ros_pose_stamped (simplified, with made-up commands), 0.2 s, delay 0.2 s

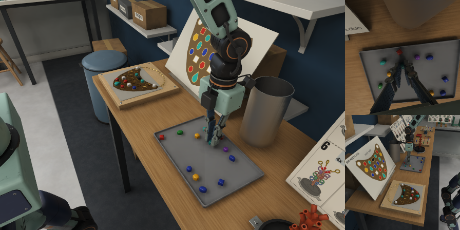R 526 -62 29, 0 0 -100, 5 -100 0, 11. Base. Camera 163 -380 489, 44 64 -63, 83 -56 2
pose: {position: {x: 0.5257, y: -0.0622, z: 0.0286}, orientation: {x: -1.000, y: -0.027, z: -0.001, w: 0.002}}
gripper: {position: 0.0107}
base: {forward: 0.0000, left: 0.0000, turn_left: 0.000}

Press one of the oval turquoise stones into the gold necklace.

pose: {position: {x: 0.5255, y: -0.0611, z: 0.0501}, orientation: {x: -1.000, y: -0.027, z: -0.001, w: 0.002}}
gripper: {position: 0.0005}
base: {forward: 0.0001, left: 0.0001, turn_left: 0.000}
